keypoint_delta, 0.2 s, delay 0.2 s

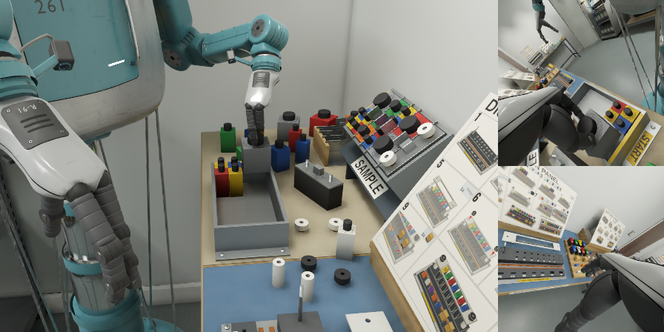R -147 240 302, 0 100 0, 77 0 -64, 96, tips 15 -12 123, 21 106 124, 4 106 125. L 12 372 857, 0 100 0, 13 0 99, 17, tips 15 -24 124, 16 -68 125, 7 -45 63. Base. Camera 512, 0 46 89, 100 1 0

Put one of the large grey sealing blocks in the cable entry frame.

R500500500 L498522499497500487501500517t502477493i502523492m500500500 B500500500
